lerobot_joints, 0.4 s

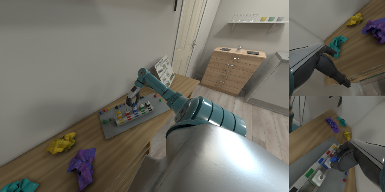R joints 25 52 10 78 83 -100 -74, 429 -475 901, 0 0 -100, 39 92 0, 18, tips 15 31 124, 24 64 125, 6 65 125. L joints 12 9 -17 144 0 -114 19, 374 179 914, -6 0 -100, -100 0 6, 96, tips 15 12 123, 21 -106 124, 4 -106 125. Torso joints 301. Base. Head -60 38. Camera 114 -75 1369, 39 -68 -61, -87 -50 0
{"right_j1.pos": 24.5, "right_j2.pos": 52.0, "right_j3.pos": 10.2, "right_j4.pos": 78.3, "right_j5.pos": 83.4, "right_j6.pos": -99.6, "right_j7.pos": -74.3, "right_grip.pos": 19, "right_thumb_x.pos": 15.4, "right_thumb_y.pos": 31.2, "right_thumb_z.pos": 123.7, "right_index_x.pos": 24.0, "right_index_y.pos": 63.6, "right_index_z.pos": 125.2, "right_middle_x.pos": 6.0, "right_middle_y.pos": 64.5, "right_middle_z.pos": 124.9, "left_j1.pos": 12.3, "left_j2.pos": 9.1, "left_j3.pos": -16.8, "left_j4.pos": 143.9, "left_j5.pos": -0.3, "left_j6.pos": -114.0, "left_j7.pos": 18.8, "left_grip.pos": 100, "left_thumb_x.pos": 15.1, "left_thumb_y.pos": 12.0, "left_thumb_z.pos": 123.1, "left_index_x.pos": 21.2, "left_index_y.pos": -105.7, "left_index_z.pos": 124.2, "left_middle_x.pos": 4.1, "left_middle_y.pos": -106.2, "left_middle_z.pos": 125.3, "t1.pos": 300.9, "forward.pos": 0.0, "left.pos": 0.0, "turn_left.pos": 0.0, "pan.pos": -60.1, "tilt.pos": 37.9}

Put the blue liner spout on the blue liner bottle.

{"right_j1.pos": 23.5, "right_j2.pos": 51.4, "right_j3.pos": 10.2, "right_j4.pos": 77.6, "right_j5.pos": 82.9, "right_j6.pos": -98.6, "right_j7.pos": -75.6, "right_grip.pos": 3, "right_thumb_x.pos": 15.5, "right_thumb_y.pos": 41.6, "right_thumb_z.pos": 120.7, "right_index_x.pos": 23.1, "right_index_y.pos": 58.5, "right_index_z.pos": 123.8, "right_middle_x.pos": 5.9, "right_middle_y.pos": 58.5, "right_middle_z.pos": 122.8, "left_j1.pos": 12.3, "left_j2.pos": 9.2, "left_j3.pos": -16.7, "left_j4.pos": 143.9, "left_j5.pos": -0.3, "left_j6.pos": -114.0, "left_j7.pos": 18.8, "left_grip.pos": 100, "left_thumb_x.pos": 15.1, "left_thumb_y.pos": 12.0, "left_thumb_z.pos": 123.1, "left_index_x.pos": 21.2, "left_index_y.pos": -105.7, "left_index_z.pos": 124.2, "left_middle_x.pos": 4.1, "left_middle_y.pos": -106.2, "left_middle_z.pos": 125.3, "t1.pos": 300.9, "forward.pos": -0.1, "left.pos": -0.2, "turn_left.pos": 0.0, "pan.pos": -60.1, "tilt.pos": 37.9}
